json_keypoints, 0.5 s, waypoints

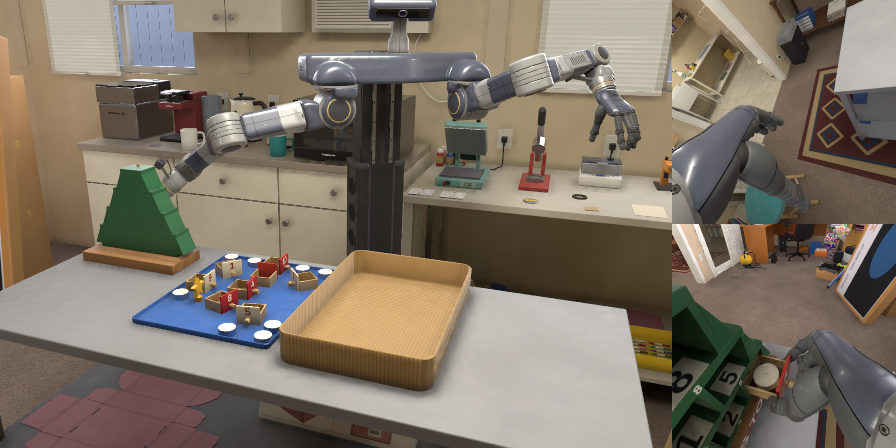R -151 -763 65, 46 -39 -80, -64 -77 0, 31, tips 13 15 124, 14 77 125, 6 45 63, -11 43 56, -22 42 51. L 366 472 336, 0 0 -100, -100 0 0, 96, tips 15 12 123, 21 -106 124, 4 -106 125, -13 -107 122, -28 -104 102. Base. Camera 1631 -737 629, -90 31 -32, 32 95 0
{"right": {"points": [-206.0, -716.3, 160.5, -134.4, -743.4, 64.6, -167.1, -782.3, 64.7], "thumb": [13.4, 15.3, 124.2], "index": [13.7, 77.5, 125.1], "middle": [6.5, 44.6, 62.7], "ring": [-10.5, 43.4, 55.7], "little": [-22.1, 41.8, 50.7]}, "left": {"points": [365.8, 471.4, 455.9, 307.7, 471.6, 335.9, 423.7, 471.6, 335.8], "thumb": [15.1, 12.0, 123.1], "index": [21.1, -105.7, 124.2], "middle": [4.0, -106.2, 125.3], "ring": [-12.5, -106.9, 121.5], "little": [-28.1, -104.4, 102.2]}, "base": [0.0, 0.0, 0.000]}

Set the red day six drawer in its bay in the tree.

{"right": {"points": [-183.6, -734.4, 159.2, -117.6, -766.9, 62.7, -140.3, -794.0, 62.8], "thumb": [16.1, 50.1, 114.3], "index": [19.3, 42.8, 115.1], "middle": [6.5, 44.2, 63.0], "ring": [-10.3, 42.9, 55.8], "little": [-21.6, 41.7, 50.7]}, "left": {"points": [366.1, 472.0, 455.6, 307.9, 472.1, 335.7, 423.9, 472.1, 335.6]}, "base": [-0.2, -0.2, -0.001]}
